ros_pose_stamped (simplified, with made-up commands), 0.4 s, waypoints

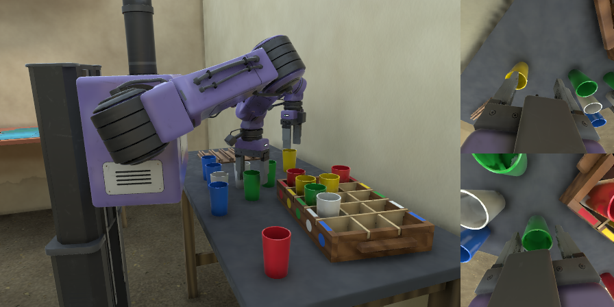R 319 189 69, 0 0 -100, 76 -65 0, 72. L 496 394 128, 0 0 -100, -64 -77 0, 75. Base. Camera 183 -761 384, 7 97 -24, 100 -8 -3
right_pose: {position: {x: 0.3185, y: 0.1892, z: 0.0692}, orientation: {x: -0.908, y: -0.420, z: -0.002, w: 0.000}}
right_gripper: {position: 0.0723}
left_pose: {position: {x: 0.4964, y: 0.3941, z: 0.1275}, orientation: {x: -0.941, y: 0.339, z: 0.001, w: 0.001}}
left_gripper: {position: 0.0745}
base: {forward: 0.0000, left: 0.0000, turn_left: 0.000}

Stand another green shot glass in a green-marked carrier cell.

right_pose: {position: {x: 0.3195, y: 0.1883, z: 0.0767}, orientation: {x: -0.908, y: -0.420, z: -0.002, w: 0.000}}
right_gripper: {position: 0.0506}
left_pose: {position: {x: 0.4967, y: 0.3983, z: 0.1269}, orientation: {x: -0.941, y: 0.338, z: 0.001, w: 0.001}}
base: {forward: -0.0002, left: 0.0000, turn_left: 0.000}
